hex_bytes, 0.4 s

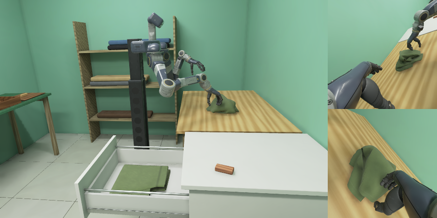R 358 476 1588, 0 100 1, 97 -1 26, 48, tips 15 15 124, 21 78 126, 4 79 125, -12 79 122, -27 81 109. L 296 294 2013, 26 94 -23, -70 34 63, 96, tips 15 12 123, 21 -105 124, 4 -106 126, -12 -107 122, -27 -104 103. Base. Camera 747, -1 30 95, 100 4 0

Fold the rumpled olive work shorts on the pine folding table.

7F9800879800800800805800800800800800800800800800800800800800800800800800800800800800000800800800800800800800800800800800800800800800800800800
